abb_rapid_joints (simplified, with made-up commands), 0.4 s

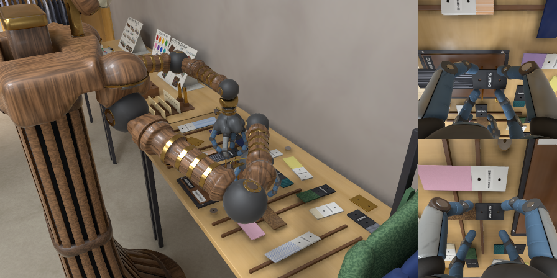R joints 76 75 -101 130 72 -91 12, 498 -337 69, 0 0 -100, 74 67 0, 92, tips 0 -56 179, 55 0 179, 0 55 179, -55 0 179. L joints 16 81 -93 109 80 -90 -45, 540 -94 110, 0 0 -100, 74 67 0, 66, tips 0 43 178, 44 3 178, -3 -43 178, -43 -3 178. Torso joints 342. Base. Camera -183 -1224 928, 42 76 -49, 86 -50 -4
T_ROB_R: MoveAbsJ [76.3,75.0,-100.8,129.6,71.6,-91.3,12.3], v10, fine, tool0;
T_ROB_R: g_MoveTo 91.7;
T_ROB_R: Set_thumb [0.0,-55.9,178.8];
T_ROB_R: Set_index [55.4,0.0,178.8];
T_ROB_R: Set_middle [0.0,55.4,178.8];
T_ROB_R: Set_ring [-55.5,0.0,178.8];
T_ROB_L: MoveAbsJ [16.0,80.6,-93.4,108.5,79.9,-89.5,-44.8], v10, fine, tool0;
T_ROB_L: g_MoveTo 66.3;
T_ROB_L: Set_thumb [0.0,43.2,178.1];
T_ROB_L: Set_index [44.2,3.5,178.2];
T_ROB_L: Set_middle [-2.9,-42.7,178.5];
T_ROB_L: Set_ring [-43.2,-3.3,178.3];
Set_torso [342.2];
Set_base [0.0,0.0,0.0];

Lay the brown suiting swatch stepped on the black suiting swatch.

T_ROB_R: MoveAbsJ [76.4,74.3,-102.0,129.1,70.3,-90.7,12.0], v20, fine, tool0;
T_ROB_R: g_MoveTo 92.3;
T_ROB_R: Set_thumb [0.0,-56.2,179.1];
T_ROB_R: Set_index [55.6,0.0,179.1];
T_ROB_R: Set_middle [0.0,55.7,179.1];
T_ROB_R: Set_ring [-55.7,0.0,179.1];
T_ROB_L: MoveAbsJ [16.0,80.3,-93.8,108.8,79.2,-89.4,-43.7], v10, fine, tool0;
T_ROB_L: g_MoveTo 51.5;
T_ROB_L: Set_thumb [0.0,38.0,177.1];
T_ROB_L: Set_index [35.0,0.1,175.3];
T_ROB_L: Set_middle [-0.5,-34.4,176.3];
T_ROB_L: Set_ring [-34.4,-0.3,175.4];
